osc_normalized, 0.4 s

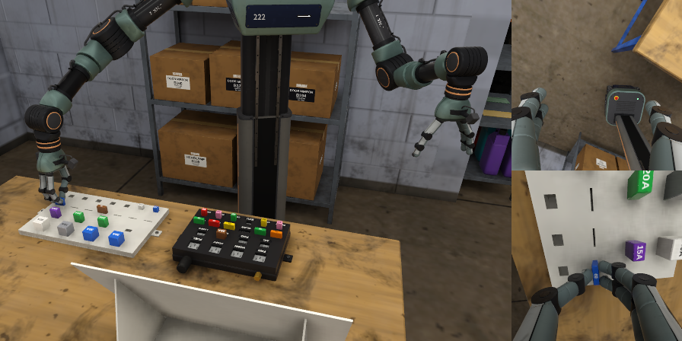R 291 -692 29, 7 -3 -100, 89 -44 8, 6, tips 0 -13 146, 12 10 148, -12 10 148. L 512 352 204, 0 0 -100, 0 -100 0, 126, tips 0 75 145, 12 -74 147, -12 -74 147. Base. Camera 1380 -331 678, -86 17 -48, 19 98 1

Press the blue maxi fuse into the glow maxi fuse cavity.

[0.004, 0.002, 0.034, 0.000, 0.000, 0.000, 1.00, 0.000, 0.075, -0.039, 0.000, -0.037, -0.027, 0.000, -0.039, -0.028, 0.000, 0.000, 0.000, 0.000, 0.000, 0.000, -1.00, 0.000, 0.000, 0.000, 0.000, 0.000, 0.000, 0.000, 0.000, 0.000, 0.000, 0.000, 0.000]
